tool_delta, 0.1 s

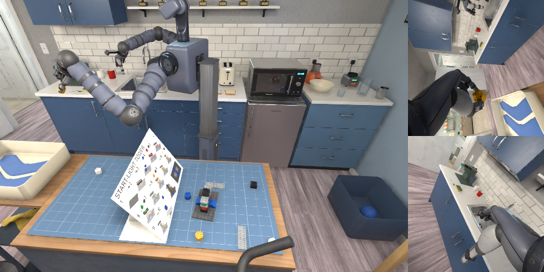R -611 448 1494, -12 98 17, -57 -21 79, 96, tips 15 -12 123, 21 106 124, 4 106 125, -13 107 122, -28 104 102. L -667 358 910, -64 76 -8, 22 9 -97, 14, tips 15 -27 124, 15 -66 125, 7 -45 63, -10 -42 56, -22 -42 51. Base. Camera 819, 0 57 82, 100 1 0

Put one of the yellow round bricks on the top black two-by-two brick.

R500498499500500500500t500500500i500500500 L501503499500500500486t504463483i507537482m500501501r500500501l501501501 B500500542
